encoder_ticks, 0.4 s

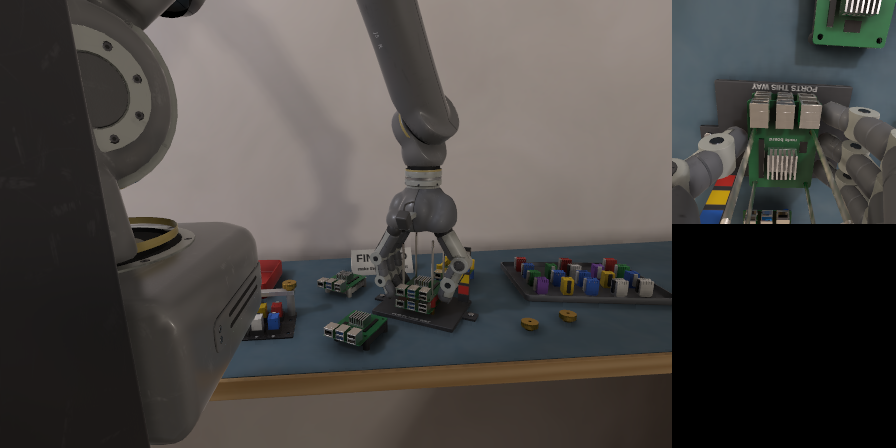R joints 38 33 -3 116 -4 36 -114, 428 -306 51, 1 2 -100, 50 86 2, 63, tips 0 -45 176, 30 41 178, 0 41 178, -30 41 178. Torso joints 758. Base. Camera -194 -197 310, 97 5 -23, 5 -100 -4
2480,2424,2015,3370,2007,2459,747,63,0,-45,176,30,41,178,0,41,178,-30,41,178,758,0,0,2048

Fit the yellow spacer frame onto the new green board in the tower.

2475,2364,2010,3367,1978,2532,737,87,0,-56,176,30,54,178,0,54,178,-30,54,178,758,0,0,2048
